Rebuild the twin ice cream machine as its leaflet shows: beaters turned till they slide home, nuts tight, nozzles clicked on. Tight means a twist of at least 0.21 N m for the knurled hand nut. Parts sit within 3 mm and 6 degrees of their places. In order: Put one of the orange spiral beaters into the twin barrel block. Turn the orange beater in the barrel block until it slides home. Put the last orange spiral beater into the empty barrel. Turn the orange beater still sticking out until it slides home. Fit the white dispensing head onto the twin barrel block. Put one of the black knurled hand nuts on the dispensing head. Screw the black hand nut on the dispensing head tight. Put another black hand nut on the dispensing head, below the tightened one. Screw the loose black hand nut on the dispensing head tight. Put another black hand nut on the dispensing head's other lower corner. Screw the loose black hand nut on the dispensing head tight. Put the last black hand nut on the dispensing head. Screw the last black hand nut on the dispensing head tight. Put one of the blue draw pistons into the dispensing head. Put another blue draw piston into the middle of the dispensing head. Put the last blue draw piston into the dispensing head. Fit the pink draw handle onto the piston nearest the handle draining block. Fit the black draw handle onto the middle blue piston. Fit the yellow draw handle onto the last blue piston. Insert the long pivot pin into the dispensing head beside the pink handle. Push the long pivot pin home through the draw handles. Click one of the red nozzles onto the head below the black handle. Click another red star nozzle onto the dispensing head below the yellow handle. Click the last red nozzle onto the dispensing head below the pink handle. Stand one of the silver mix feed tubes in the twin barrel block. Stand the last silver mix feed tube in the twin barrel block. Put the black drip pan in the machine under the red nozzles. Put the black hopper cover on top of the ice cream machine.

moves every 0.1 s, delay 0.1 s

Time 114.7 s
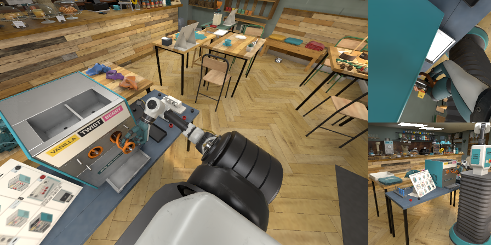C550 R433623323434500425505600496006t515534623i523555625m507554624r490543556l478542551e529617318 E446549

hold
R500498499
R500498499500500500500t498513496i500497499m498490495
Rt501500500i500499500m500499500
Rt500498500i500502500m501502500
Rt499496500i500504500m501504500
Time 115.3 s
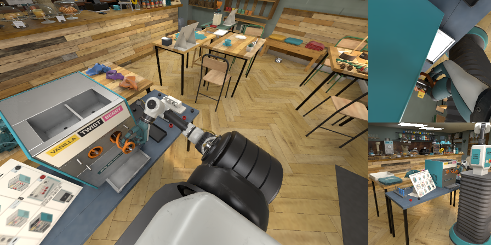C550 R433623323434500425505600495008t516532623i523556625m506555624r490543556l478542551e528617318 E446549

Rt498490500i501514500m500513500r500499502l500499501
Rt499481501i501522500m500517500r500500504l501498505
Rt500488501i500521499m499520499r500499504l500499504
Ri500509500m499513500r500497504l501498504
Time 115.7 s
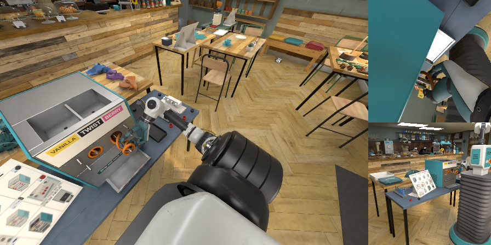C550 R433623323434500425505600496038t515519624i524574625m507570624r490542559l478540554e528617318 E446549

Ri500501500m499511501r500498504l500499504
Rm499508502r500499505l501499504
Ri500498500m499503501l500501503
Rm500497500l500500501
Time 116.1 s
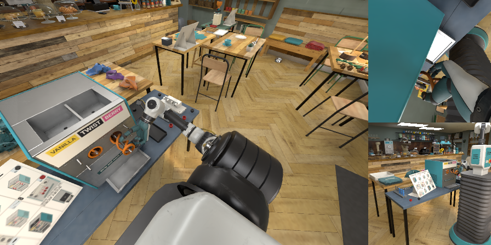C550 R433623323434500425505600496049t515516624i524578625m506582625r490540565l479539558e528617318 E446549

Rm500495500l500500501
Rm501495500
Rm500496500
Rm500497500
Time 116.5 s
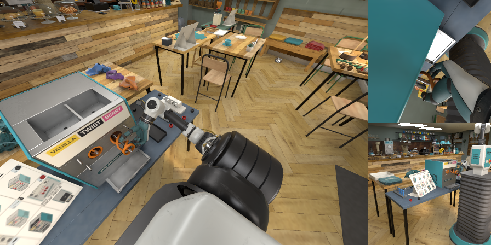C550 R433623323434500425505600496046t515516624i524577625m506578625r490540566l478539560e529617318 E446549

hold
Rm500498500
R501498499
hold
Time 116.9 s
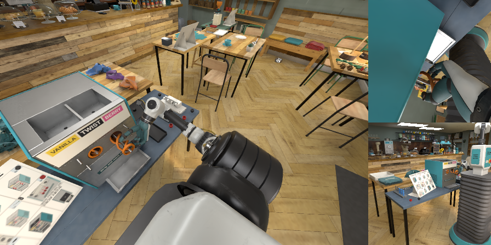C550 R433623323434500425505600496046t515516624i524577625m506577625r490540566l478539560e529617318 E446549

hold
Rm500499500
hold
R501498499t500506500i500495500
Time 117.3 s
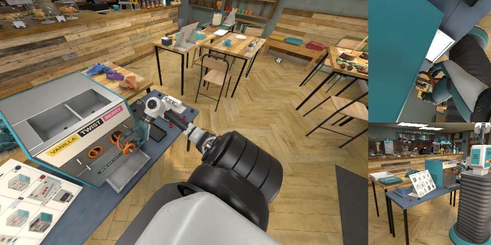C550 R433623323434500425505600496045t515516624i524577625m507576625r490540566l478539560e529617318 E446549

R504498503t500512500i500489500
R509499509t500512500i500489500
R516499516t500511500i500489500
R521499519t500500499i499501500m500498500
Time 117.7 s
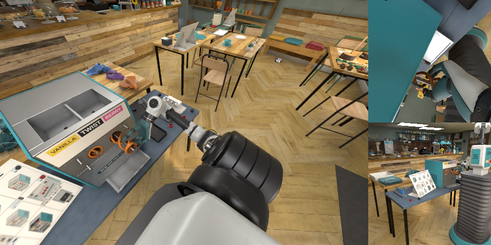C550 R437623327434500425505600496027t515529624i524566625m507576625r490540566l478539560e532615320 E446549

R528498512t501507497i499498498m500493498r500500498l501501498
R534499501499501500500t501518493i499493497m499489497r500500497
R534499487493507499500t502522493i499488497m499486496r500500497l501500497
R528500478485514498500t502518493i499490497m499489497r500500497l500500497
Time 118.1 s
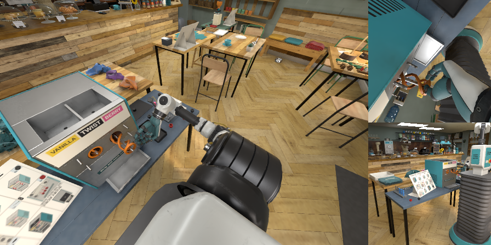C550 R449623328431498428505600492003t517544619i523560623m506565622r490540563l479540557e547609322 E446549

R518501476480519498500t498489506i501502503m501500503r500500503l500500502
R510502480478521498500t498485507i501503503m501502504l500500503
R505501483477521498500m501501503
R503501485477521498500t500502499i500498499m500498499r500500501
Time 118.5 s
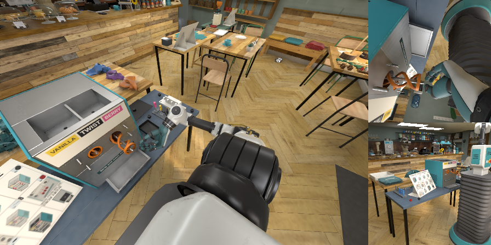C550 R453623321414483452502593463012t515534624i524560625m507563625r490540566l479539559e564604316 E446549

R502501485476522498500t500499500i500499500m500498500
R502501485477522497500i500501500
R502500484477521497500i500501501
R502500484477521498500
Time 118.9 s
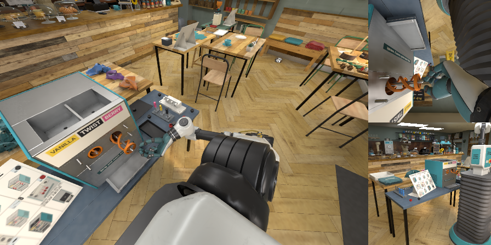C550 R454623317404476487490576436011t515534624i524560625m507561625r490540566l479539559e574602307 E446549

R501500484477522498500
R500500484477522497500
R500499484477521497500
R500498485477521498500
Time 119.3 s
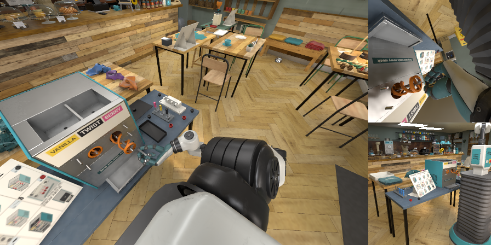C550 R455624312405481524470554421012t515534624i524560626m507561625r490540566l479539559e579605292 E446549

R499498485478521498500
R499498486478520497500
R498498488481517498500
R498498492486513498500
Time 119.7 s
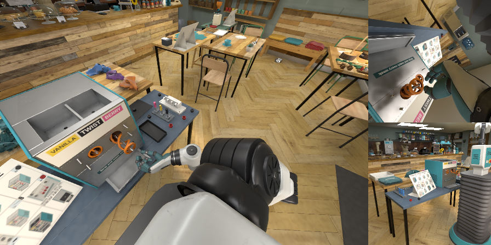C550 R455624308415495552449531420012t515534624i524560626m507561625r490540566l479539559e579609274 E446549

R498499496492507499500
hold
hold
hold
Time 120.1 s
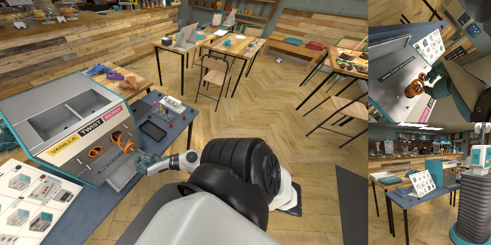C550 R456624308418500558444526421012t515534624i524560626m507561625r490540566l479539559e579610270 E446549

R498499499
hold
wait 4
R498499500
R497500500
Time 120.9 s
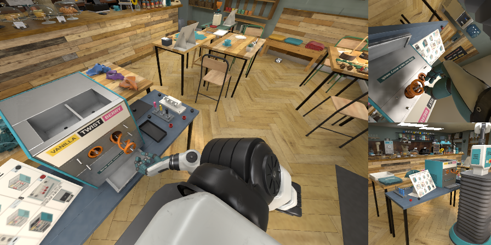C550 R455624308418500558444526421012t515534624i524560626m507561625r490540566l479539559e579610270 E446549

hold
hold
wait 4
R493499503
R488499507
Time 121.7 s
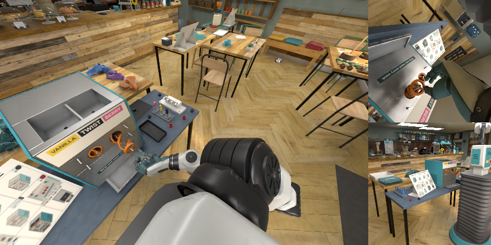C550 R455624308418500558444526421012t515534624i524560626m507561625r490540566l479539559e578611270 E446549

R482499511499500500500
R479500513498500501500
R479500513
R482499511
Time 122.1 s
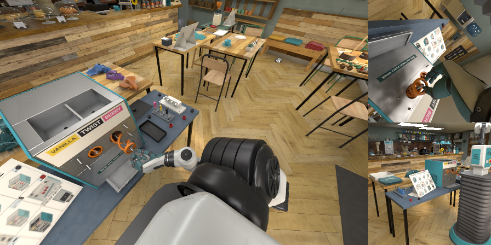C550 R448624312418500558444524421012t515534624i524560626m507561625r490540566l479539559e571616275 E446549

R484498510
R485498509
R484498510
R483497511
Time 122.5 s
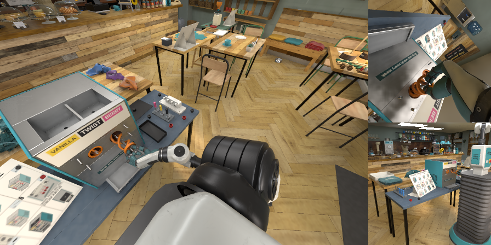C550 R442624316418500558444524421011t515534624i524560626m506560625r490540566l479539559e565620279 E446549

R481496512
R481496511
R481497512i500501500
R482497512
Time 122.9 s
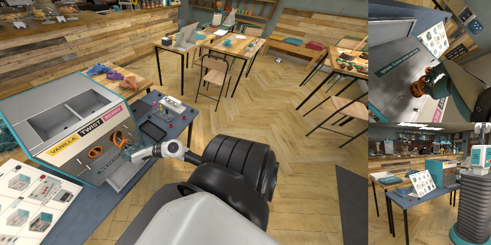C550 R436623321418500558444524421010t515534624i523559626m506560625r490540566l479539559e557624283 E446549

R482497512
R482496511
R485497509
R489497506
